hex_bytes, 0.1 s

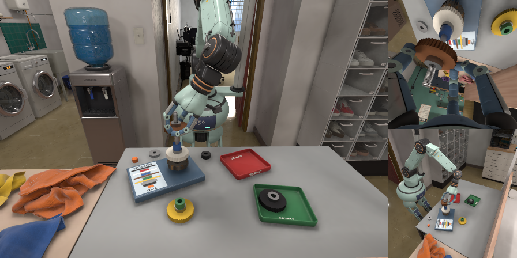R -62 280 530, -52 86 6, -21 -6 -98, 50, tips 0 -79 144, 7 8 145, -5 7 145. Base. Camera 480, 0 46 89, 100 0 0

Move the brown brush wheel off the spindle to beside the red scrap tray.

7DB7FB7BF800800800C1C800800800800800800800800800800800800
